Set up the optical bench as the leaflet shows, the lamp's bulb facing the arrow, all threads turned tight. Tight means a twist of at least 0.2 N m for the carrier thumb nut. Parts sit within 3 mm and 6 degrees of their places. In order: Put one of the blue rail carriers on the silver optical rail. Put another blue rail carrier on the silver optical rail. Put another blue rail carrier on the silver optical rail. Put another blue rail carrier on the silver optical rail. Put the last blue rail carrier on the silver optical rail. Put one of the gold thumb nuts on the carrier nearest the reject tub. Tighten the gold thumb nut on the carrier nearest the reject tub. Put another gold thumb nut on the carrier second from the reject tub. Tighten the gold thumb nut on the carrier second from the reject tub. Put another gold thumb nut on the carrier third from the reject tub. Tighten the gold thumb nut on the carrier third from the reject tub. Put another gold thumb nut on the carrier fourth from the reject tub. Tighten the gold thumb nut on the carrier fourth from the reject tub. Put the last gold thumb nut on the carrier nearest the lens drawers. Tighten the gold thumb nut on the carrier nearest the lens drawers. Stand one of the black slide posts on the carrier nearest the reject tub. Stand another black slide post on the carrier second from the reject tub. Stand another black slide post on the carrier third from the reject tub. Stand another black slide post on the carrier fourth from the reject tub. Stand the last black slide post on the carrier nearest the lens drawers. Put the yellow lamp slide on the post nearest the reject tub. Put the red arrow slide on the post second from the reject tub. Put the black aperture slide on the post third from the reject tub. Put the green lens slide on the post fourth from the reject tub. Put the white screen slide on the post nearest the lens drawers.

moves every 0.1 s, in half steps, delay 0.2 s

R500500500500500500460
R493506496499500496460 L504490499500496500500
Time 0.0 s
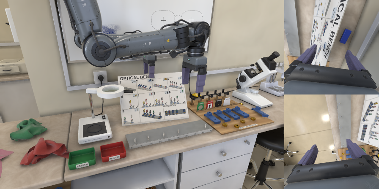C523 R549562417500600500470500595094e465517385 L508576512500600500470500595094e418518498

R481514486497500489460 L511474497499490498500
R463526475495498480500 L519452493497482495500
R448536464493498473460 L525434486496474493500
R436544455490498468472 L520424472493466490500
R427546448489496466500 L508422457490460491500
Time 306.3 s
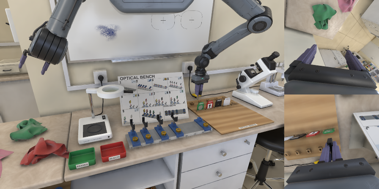C523 R591609505500600500405500470011e639493467 L351554471444582492435450443094e422515395

R471502375
R459512378
R457520386
R465522411
R477518442
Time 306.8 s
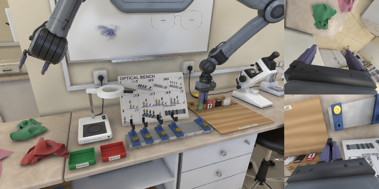C523 R583611471500600500404500471011e641489455 L351554471444582492435450443094e422515395

R489510472
hold
hold
R499500502
hold
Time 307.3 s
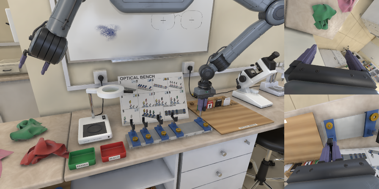C523 R580613463500600500404500470011e639491451 L351554471444582492435450443094e422515395

hold
R500508500
R498518501
R498518501
R500514500501500498500
R502516501
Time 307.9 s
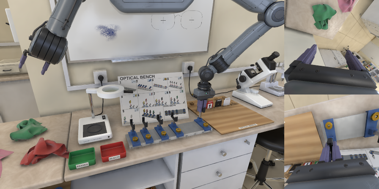C523 R579616464500600500404500471011e638493450 L351554471444582492435450443094e422515395

R500518500
R500520500
R500520500
R500514500
hold
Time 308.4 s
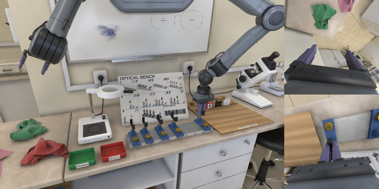C523 R580621464501600500404501471011e636497449 L351554471444582492435450443094e422515395

hold
R500504500500500500517
hold
hold
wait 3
R500488500
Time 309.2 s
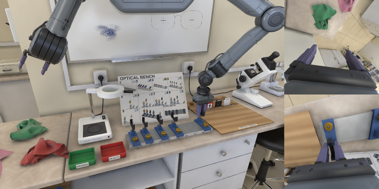C523 R580622464500600500404500471028e635497448 L351554471444582492435450443094e422515395

R500468500
R502450501
R503438505
R512444530501496502500
R529466573505492504500
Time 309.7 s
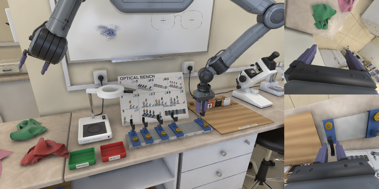C523 R580614464500600500404500471028e640490451 L351554471444582492435450443094e422515395

R541486605507492504500
R544496616507492504500
R545500614505492504500
R547500615505492504500
R547500615508492502500
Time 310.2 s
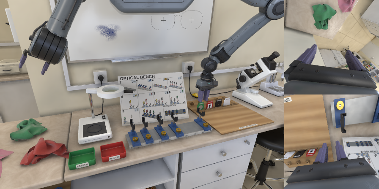C523 R589607487497600505407499464028e644483463 L351554471444582492435450443094e422515395

R545500614508490502500
R543504614505490504500e493512531
R543512614507492504500
R544526610508492502540
R542544603508492502540
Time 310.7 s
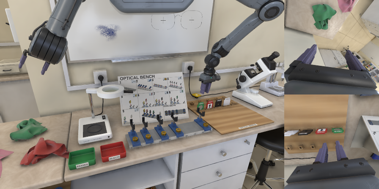C523 R602608519493599511410499456028e642486471 L351554471444582492435450443094e422515395

R533552597508492502540
R523552588506494502540
R509544579504496501536
R494534573
R486526565
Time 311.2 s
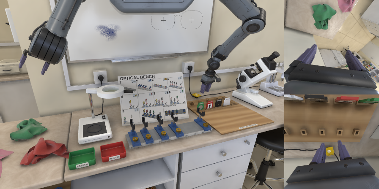C523 R612620546490598516413499450055e630503481 L351554471444582492435450443094e422515395

R485518554501500498500
R488512534
hold
R499500502
hold
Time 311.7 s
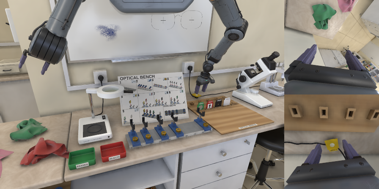C523 R608626560490598517414500449069e621509491 L351554471444582492435450443094e422515395

hold
hold
R499524504500498500500
R495546509
R491546510500498500500
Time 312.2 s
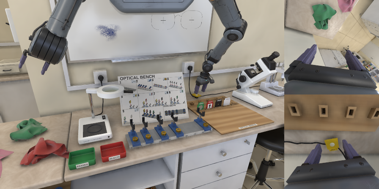C523 R609628560490598517414500449069e620510492 L351554471444582492435450443094e422515395

R495534509
R499520504
hold
hold
R502500499500500500460
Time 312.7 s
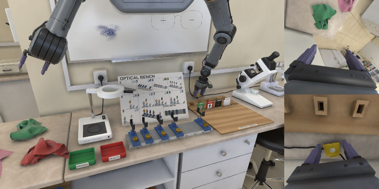C523 R607636562490598517415500448069e611514497 L351554471444582492435450443094e422515395

R502500501500500500460
R500500500500500500460
hold
R500500500500500500460
R500500500500500500490
R500500500500500500490
